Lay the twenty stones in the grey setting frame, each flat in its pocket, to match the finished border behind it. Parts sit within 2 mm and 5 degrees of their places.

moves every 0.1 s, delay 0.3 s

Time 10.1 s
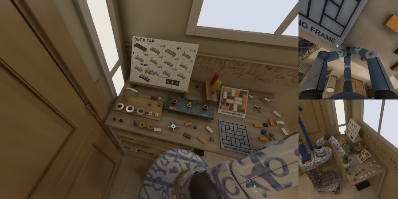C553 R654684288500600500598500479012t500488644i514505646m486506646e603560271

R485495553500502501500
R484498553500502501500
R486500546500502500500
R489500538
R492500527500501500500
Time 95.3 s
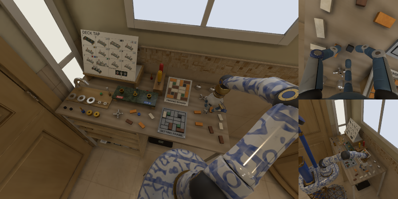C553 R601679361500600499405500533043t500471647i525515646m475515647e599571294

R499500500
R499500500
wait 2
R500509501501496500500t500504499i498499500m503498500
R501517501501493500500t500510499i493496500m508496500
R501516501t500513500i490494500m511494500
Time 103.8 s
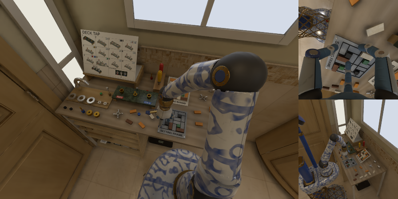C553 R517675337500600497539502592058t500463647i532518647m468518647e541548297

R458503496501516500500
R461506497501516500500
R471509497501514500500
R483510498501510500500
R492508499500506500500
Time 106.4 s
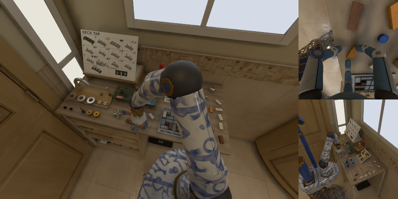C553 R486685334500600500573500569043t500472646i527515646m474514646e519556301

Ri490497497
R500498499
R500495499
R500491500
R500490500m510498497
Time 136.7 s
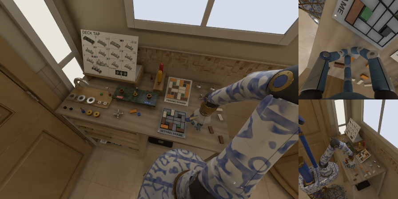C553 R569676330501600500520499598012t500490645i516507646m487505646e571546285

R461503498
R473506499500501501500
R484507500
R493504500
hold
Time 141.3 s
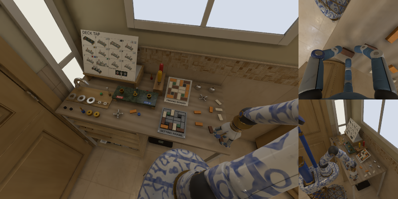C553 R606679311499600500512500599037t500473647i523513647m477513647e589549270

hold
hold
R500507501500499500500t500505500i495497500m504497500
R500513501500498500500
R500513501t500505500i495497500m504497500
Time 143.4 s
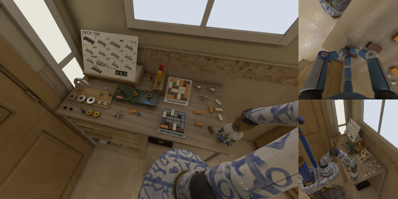C553 R608680312500600500503500600013t500487645i514506646m485507646e591550271

R462498535501473501500t500500501e498506517
R462499534501473501500e500508519
R463500534500473500500e499509522
R463500534500473500500
R463500534501473500500
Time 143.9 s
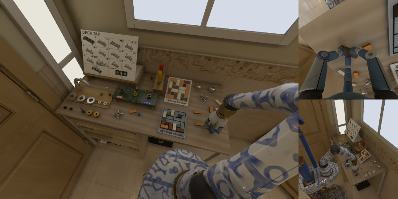C553 R591676328500600500458500591014t500486645i513505646m485508646e586549276

R463500534501473500500
R463501533500473500500
R466502530500472500500
R472503525501473501500
R481504518501479501500
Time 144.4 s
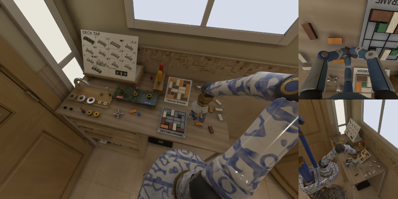C553 R571676346501600500419501559014t500487645i513505646m485508646e585555289

R488505512501485500500
R494503505500492500500
hold
R500500499501500500500
hold
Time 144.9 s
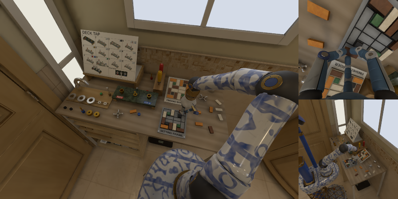C553 R559678357501600500403501523014t500487645i513505646m485508646e583563300

hold
R501500499500503500500
R502500498501506500500
R502500498502507499500
R501501498502506499500
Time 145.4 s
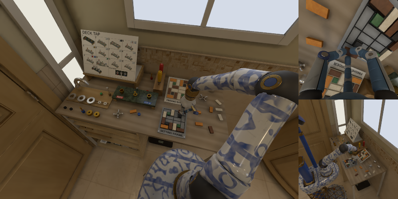C553 R559678357501600501403500524014t500487645i513505646m485508646e583563300

R500504498500504500500
R500507500
R500507501500500500500
R500507500
R500506499
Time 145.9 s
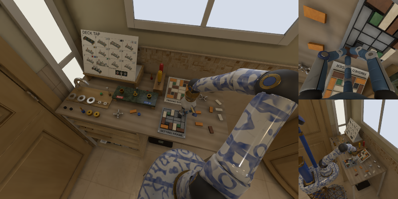C553 R560680356501600502406501533014t500487645i513505646m485508646e582561300

R500505500e503504502
R500503500
hold
hold
Rt500499500i497501499m503499498
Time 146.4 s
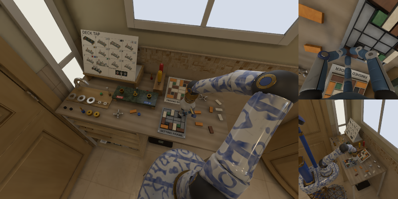C553 R560683356502600503406501533014t500487645i513505646m485508646e582563302

Rt500494500i502504500m499502499
Rt500489501i508507501m494505500
Rt500488501i510508501m493505500
Rt500492501i511507502m493504501
Ri511507503
Ri511507503
Ri512507503
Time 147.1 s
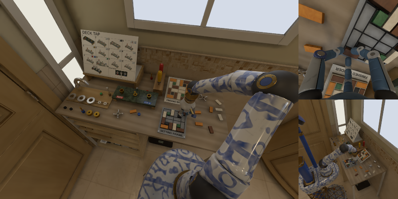C553 R560683356502600503406501533026t500477646i515508645m481511646e583564302

R499500499i512508504
R499499499i513508504
R500497500i511507504
R502495501
R509493503500502500500
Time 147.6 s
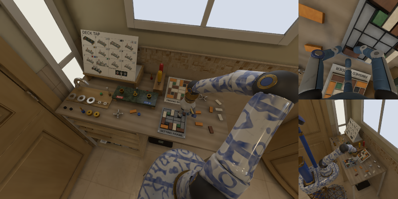C553 R560682356501600503406501533037t500474647i523513646m477513647e583563301

R521492507500505500500i497498500
R533494511500508500500i493496499
R543497514500511500500i492495498
R547499516500514501500
R549499516500515501500
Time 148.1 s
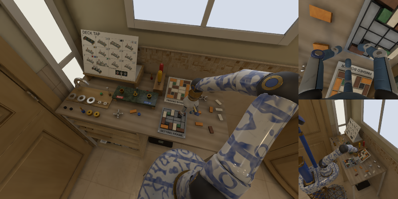C553 R566679358502600502407501537043t500474647i530518648m477513647e584563300

R549500515500514500500
R549500516500515500500e516518501
R548500517500515500500e515520503
R550500516500515500500e513522505
R549500516500514499500e511523507
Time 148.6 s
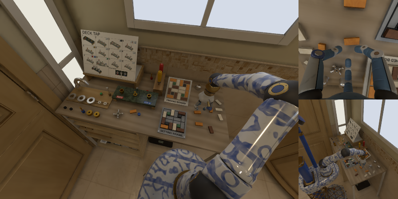C553 R591679366501600501420500559037t500473647i523514647m477513647e593569298

R548500516500514499500
R545500516500514500500
R540500514500515500500
R532501511500513499500
R522502507500510499500
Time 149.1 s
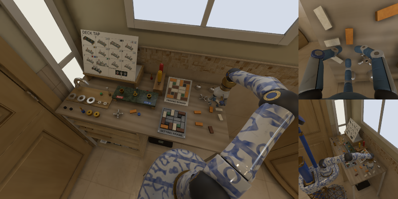C553 R617679374500600500439500579037t500473647i523513647m477513647e600582301

R512502504500506499500
R505501502
hold
hold
R500507501t500503500i498498500m503499500
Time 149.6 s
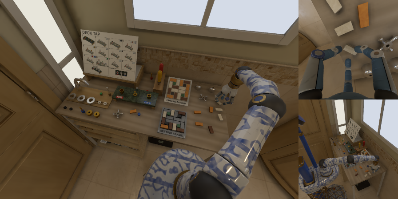C553 R630680378500600500454500589037t500473647i523513647m477513647e601593307

R500513501t500505500i496497500m504498500
R500514501500500501500t500505500m504497500
R500510500t500505500i496498500m504497500
R500505500t500505500i495498500m504497500
Rt500505500i496498500m505498500
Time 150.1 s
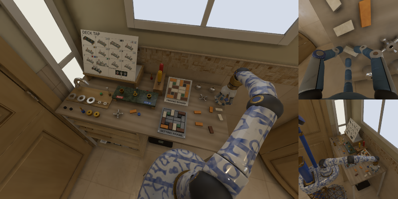C553 R630683379500600500454500589031t500477647i521512647m479512647e601595307

Rt500505500i496498500m505498500
Rt500501500i498499500m505498500
Rt500501500m501499500
Rt500504498i495497497m505497497
Rt500507497i492495496m507496496
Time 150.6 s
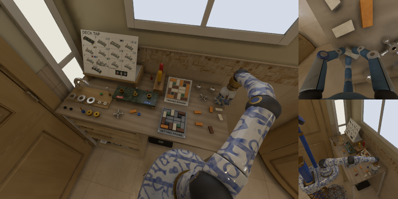C553 R630685379500600500454500589019t500483647i516509647m485509647e601597308

R500500500
R500496500m507497497
R499491500500499500500
R493484497500497500500
R483479493500494500500
R468481486501490500500
R456487481500487500500
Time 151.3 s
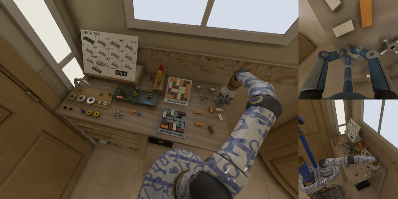C553 R630683379500600500453500588013t500488645i515507646m486506646e601596307

R450493478500486500500e494465483
R448498478500486500500
R448499477500485501500
R448499478499485501500
R449500478499486501500
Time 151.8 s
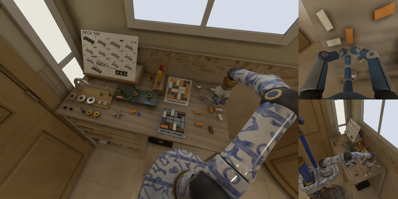C553 R613676372501600501438500578013t500488645i515507646m487506646e599578300

R449500478499486500500
R449499478500486500500
R448499478500485501500e485486497
R449500478499485501500e486489499
R450501479499486500500e484490502
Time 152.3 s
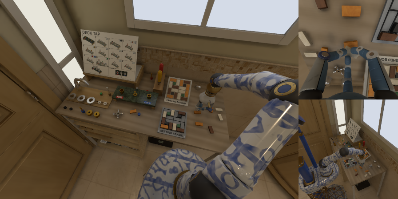C553 R585676360501600501420500559013t500488645i515507646m487506646e591564295

R456502482500486500500e485492503
R464503485500486501500e488495504
R475505489500489501500
R485506493499492500500
R493504497499495500500
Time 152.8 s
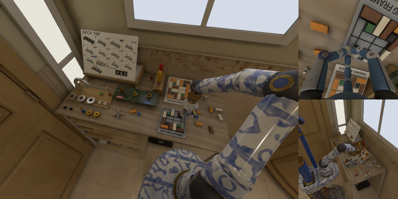C553 R559676349501600501407501536013t500488645i515507646m487506646e582557295

R498501499500498501500
R500500500
hold
hold
R500504500500502500500
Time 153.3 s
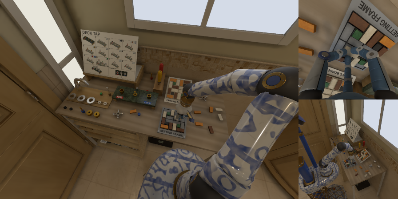C553 R551678346500600501403500523013t500488645i515507646m487506646e579557297

R499507501500503499500
R499508501500502499500
R500507501
R500506500
R500506500
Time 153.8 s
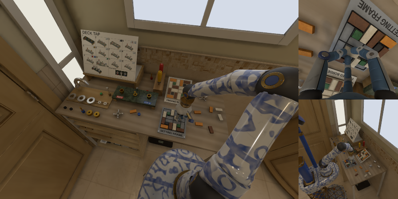C553 R551680346500600501403500525013t500488645i515507646m487506646e579558298

hold
R501503499
hold
hold
hold
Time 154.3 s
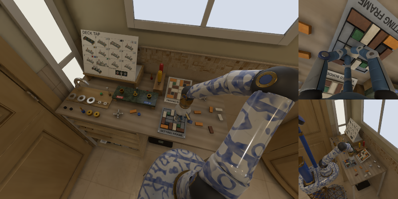C553 R551683347501600502403500526013t500487645i516506646m487505645e578559300

Rt500501499i493499497m504499498
R501502499t500495500i499502498m498503500
Rt500488502i505505500m492506502
Rt500486502i507506500m490507502
R500501500i507505501m489508502
Rt500496500m488508503
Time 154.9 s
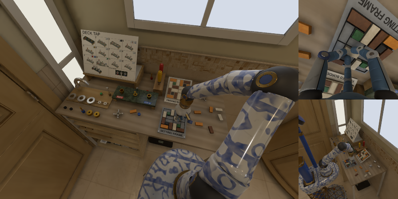C553 R551683346501600502403500526014t500487645i516507646m487506645e578559300

Rm489508503
Rm490507503
R500501500m491507503
R500500500m492506503
R499498500m493505504
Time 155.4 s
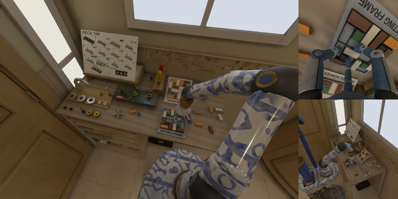C553 R551683346501600502403500526035t500474646i523513646m480511645e578559300

R498495500m497502502
R490492500500499500500m504497499
R478492500500497500500m506496498
R464494500500495500500m505496499
R452496500500493500500
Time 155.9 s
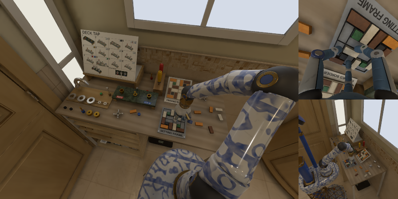C553 R550682346501600501403500526042t500474646i523513646m471518648e578559299

R445498499500491500500e476505516
R444500499500490501500
R445500501501491501500
R444500502501491501500
R444500505500490501500
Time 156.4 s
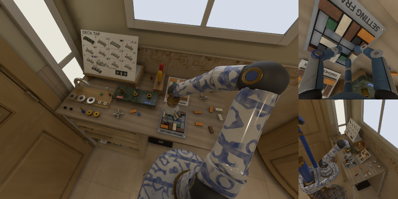C553 R530679346501600502401501516037t500474646i523513646m477514647e568558304

R444500509500490501500
R447499516501491501500
R450499522501491501500e473524520
R457500526501491501500e476527519
R465501526501490501500
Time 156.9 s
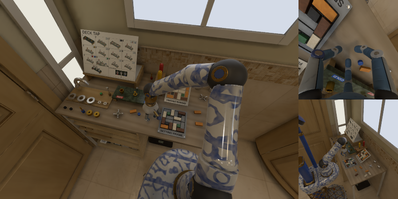C553 R500679349500600502400500498037t500474646i523513646m477513647e552564314

R474502522501491501500
R483502516501494500500
R491502509501496500500
R497501504
hold
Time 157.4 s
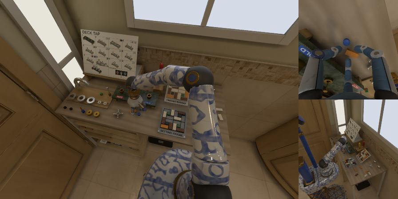C553 R479679361499600502402499481037t500474646i523513646m477513647e540577323

hold
hold
R499506500501499500500t500505500i496498500m505497500
R498512500501498500500
R498513500i496498500m505497500
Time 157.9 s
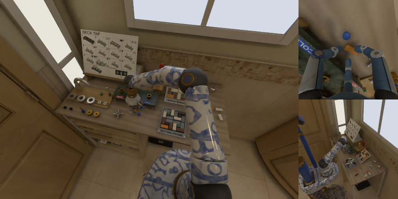C553 R476680364499600503403499478037t500474646i523513646m477513647e538579324

R500510500t500505500i496498500m505497499
R500505500t500505500i496498500m505497499
Rt500505500i496498500m505497500
Rt500505500i496498500m504498500
Rt500501500i499500500m501500500
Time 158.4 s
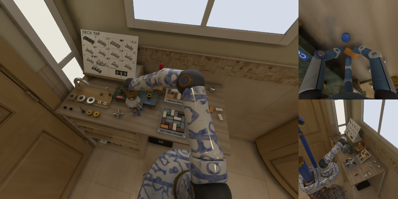C553 R476685364499600504403500476025t500480646i518510647m483510647e536582325

Rt500503498i495497497m504498497
Rt500505497i493496496m507496496
hold
Rt500504498i493497497
R501497500
R501494500
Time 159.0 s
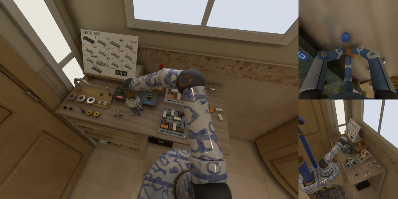C553 R476685364499600504403500476015t500486645i515508646m486507646e536582325

R500491500
R500490500
R500493500
hold
hold
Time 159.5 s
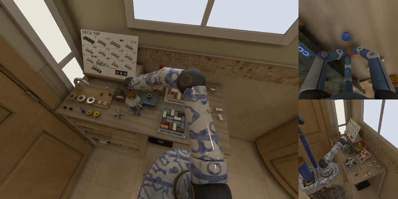C553 R476682364499600504403500476014t500487644i515507646m486506646e537581324

hold
R500495500
R501490499500500501500
R508483496500502501500
R517479493500504500500
R532482486499507500500i494498498e526476487
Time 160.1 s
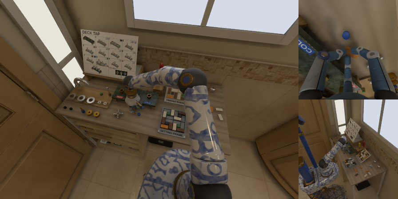C553 R476680364499600504403499476014t500487644i515507646m486506646e537579323

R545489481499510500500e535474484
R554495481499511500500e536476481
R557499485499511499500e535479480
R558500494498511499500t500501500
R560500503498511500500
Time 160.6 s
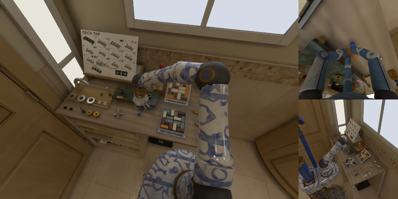C553 R491672357498600504401499488014t500487644i515507646m486506646e548569318

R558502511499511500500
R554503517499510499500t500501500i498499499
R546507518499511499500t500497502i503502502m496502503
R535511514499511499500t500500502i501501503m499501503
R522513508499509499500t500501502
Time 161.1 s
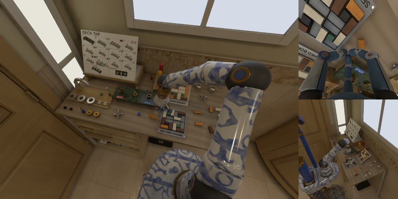C553 R522673358499600503400498508005t500489644i510505644m492505643e565562309

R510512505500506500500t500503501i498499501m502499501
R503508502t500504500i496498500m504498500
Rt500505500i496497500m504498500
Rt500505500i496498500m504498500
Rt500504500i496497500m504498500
